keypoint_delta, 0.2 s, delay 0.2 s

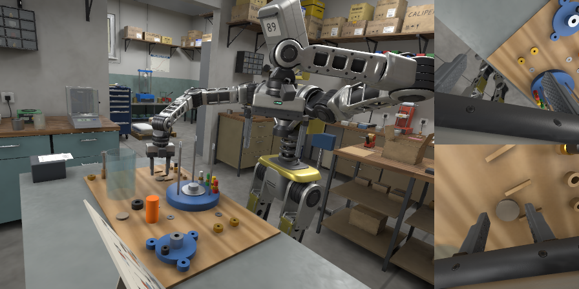R -208 407 983, 0 100 0, 92 0 39, 52. L 144 150 570, 0 100 0, -95 0 30, 110. Base. Camera 1301, 2 26 96, 100 -9 0

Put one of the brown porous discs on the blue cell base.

R500503499501501501501501501 L500500500 B500500500
